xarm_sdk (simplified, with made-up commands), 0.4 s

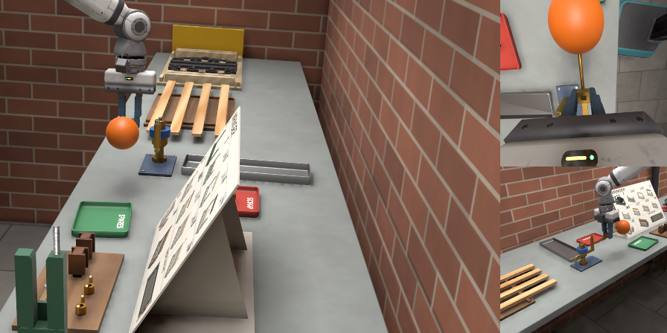R 453 360 136, 2 -7 -100, -98 -21 -1, 21. Camera 1023 -1226 636, -16 93 -33, 98 20 7
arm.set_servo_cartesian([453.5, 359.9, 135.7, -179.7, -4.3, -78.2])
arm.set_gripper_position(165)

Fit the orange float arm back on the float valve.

arm.set_servo_cartesian([498.1, 412.6, 162.7, -179.6, -1.0, -78.2])
arm.set_gripper_position(3)
